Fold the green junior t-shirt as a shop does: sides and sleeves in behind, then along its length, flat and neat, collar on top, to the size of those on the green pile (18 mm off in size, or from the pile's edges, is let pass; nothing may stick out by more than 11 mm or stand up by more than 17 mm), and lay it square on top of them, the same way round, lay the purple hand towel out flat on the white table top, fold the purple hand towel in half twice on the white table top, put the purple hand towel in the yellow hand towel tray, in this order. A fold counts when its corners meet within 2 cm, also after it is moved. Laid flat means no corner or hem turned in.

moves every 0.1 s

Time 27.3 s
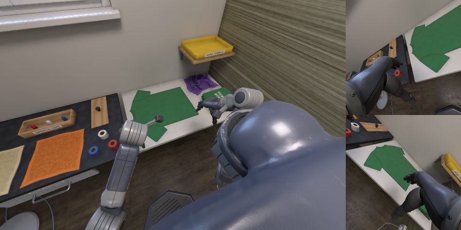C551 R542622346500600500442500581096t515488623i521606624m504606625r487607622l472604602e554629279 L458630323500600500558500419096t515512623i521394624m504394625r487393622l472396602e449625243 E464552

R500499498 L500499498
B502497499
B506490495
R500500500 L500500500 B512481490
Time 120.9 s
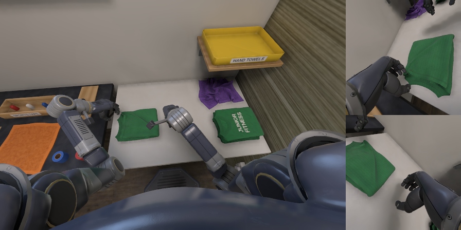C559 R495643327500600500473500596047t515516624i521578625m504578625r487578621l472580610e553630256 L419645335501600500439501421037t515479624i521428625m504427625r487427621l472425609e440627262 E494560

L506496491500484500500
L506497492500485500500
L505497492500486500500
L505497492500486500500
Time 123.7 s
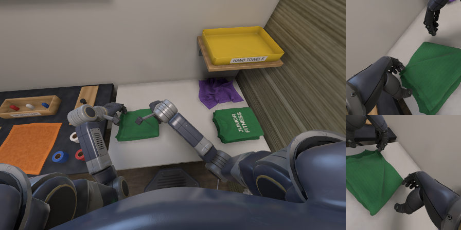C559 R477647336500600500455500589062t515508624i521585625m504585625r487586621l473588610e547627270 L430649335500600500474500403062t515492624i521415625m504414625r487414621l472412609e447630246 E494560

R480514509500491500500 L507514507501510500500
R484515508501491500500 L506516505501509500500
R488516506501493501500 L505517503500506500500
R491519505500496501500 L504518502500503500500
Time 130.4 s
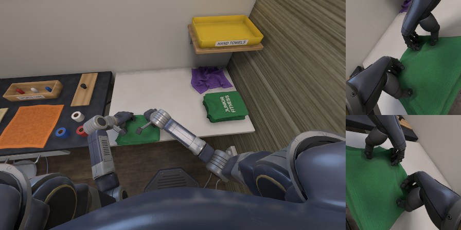C559 R468667336500600501441500581035t515522624i521572625m504572625r487567621l472569609e547628270 L436666332500600501459501409062t515492624i521414625m504415625r487414621l472412609e448630239 E494560

R500502503 L499502503499500500500 B469492500
B485497500
hold
hold
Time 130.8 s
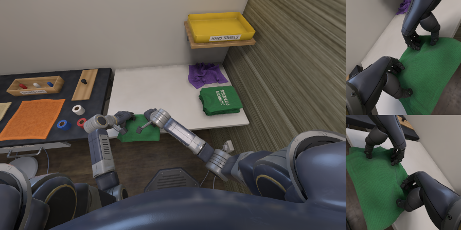C559 R468667337500600500441500581035t515522624i521572625m504572625r487567621l472569609e546628272 L435667334500600500459500409062t515492624i521415625m504415625r487414621l472412609e448630241 E494560

Li500500501
L501499498m500499501
hold
Li501500500
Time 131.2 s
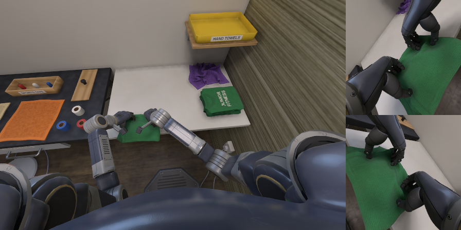C559 R468667336500600500441500581035t515522624i521572625m504572625r487567621l472569609e547628271 L435667333500600500459500409063t515492624i521414626m504414626r487414621l472412609e448630240 E494560

hold
hold
hold
R501499499
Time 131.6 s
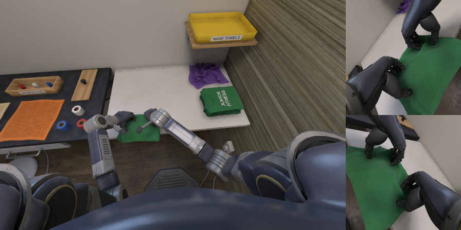C559 R468667336500600500441500581035t515522624i521571625m504572625r487567621l472569609e547628270 L436667333500600500459500409062t515492624i521415626m504415626r487414621l472412609e448630240 E494560

hold
Lm500500499
hold
hold
Li499500500
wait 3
Lm499499501
hold
hold
R500501500t500497500i500502500m500503500r500503500l500503501 Li501500499
Rt500491501i500509501m500509501r500512501l500510501
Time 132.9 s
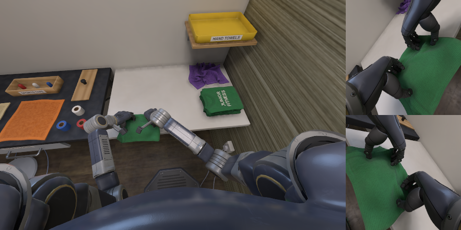C559 R468667336500600500441500581037t515520624i521572625m504573625r487568622l472571610e547628271 L436667333500600500459500409063t515492624i521414625m503414626r487414621l472412609e448630240 E494560

R500500500t500487500i500514500m500513500r500517500l500518500 Lm500501500
R500500500t500488500i500513500m500513500r500516500l501514499 Li500501500
Rt500493500i500511499m500510500
R499500501t500496500i500507499m500507500l500504499 Li500501501
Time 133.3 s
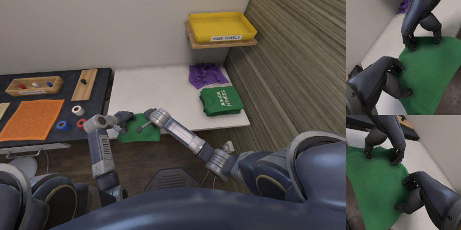C559 R468667336500600500441500581063t515508624i521586625m504586625r487586622l473587609e547627271 L436667333500600500459500409062t515492624i521415625m504415625r487414621l472412609e448630240 E494560

Ri500506500m500505500r500502500 Lm501500500
Rt500498500
R500500500i500502500
Ri499500500
R500500500t501500500i500501500m500502501r500499500l500499500
Rt500506500i500498500m500499500r500497500l500496500
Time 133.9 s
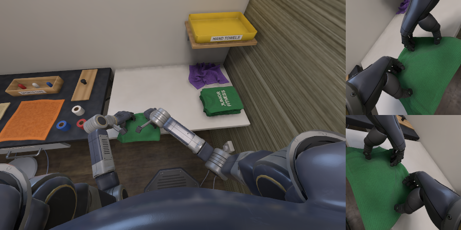C559 R468667337500600500441500581067t515507624i521589625m504589625r487587622l472589609e547627271 L436667333500600500459500409062t515492624i521415626m504414625r487414621l472412609e448630240 E494560

Rt500511500i500495500m500497500
Rt500514499i500492500m500496500r500497500
Rt500509499m500496500r500497500l500497500 Lm499500500
Ri500495500m500496500r500495500l500495500
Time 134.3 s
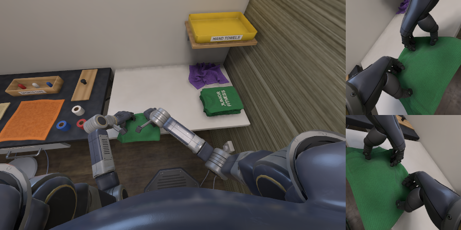C559 R467667337500600500441500581050t515519624i521583625m504585625r487583622l472585609e547627271 L436667333500600500459500409062t515492624i521415626m504414625r487414621l472412609e448630239 E494560

Ri500496500m500496500r500494500l500494500
Rt500499500m500496500r500495500 Li500499500
Rr500496500l500497500
Rr500497500l500498500 Lm500500499
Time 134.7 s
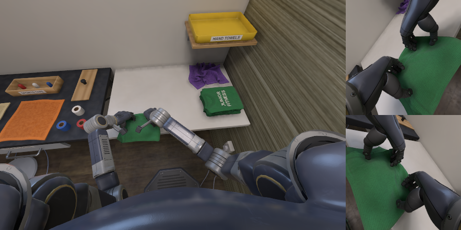C559 R467667337500600500441500581046t515519624i521580625m504580625r487576622l472578609e547627271 L436667333500600500459500409063t515492624i521414625m504414625r487414621l472412609e448630239 E494560

Rl500498500
Rm500499500
Rt500499500
Rr500499500l500499500
Lm501500501
Li500501500
Rt500499501
hold
hold
hold
hold
Li500500499m499500500
Li500500499
Li500499500
Li500500501
hold
hold
hold
Lm500501500
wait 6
Lm501500500
hold
hold
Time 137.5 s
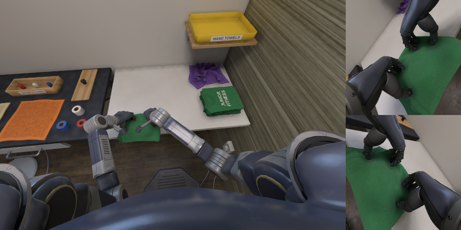C559 R467667337500600500441500581047t515518624i521580625m504580625r487574622l472576609e547627271 L436667333500600500459500409062t515492624i521415625m505414625r487414621l472412609e448630239 E494560

Li500500499
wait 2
Lm499500500
hold
Li500500501
R501497499t500499500i501500500r500501500l500501500 L500496499t500506500i500493501m500493500r500494500l500495499
R501490499501501501500t500494500i500504500m500504500r500507500l500507501 L500489499501499498500i500492501m500492500
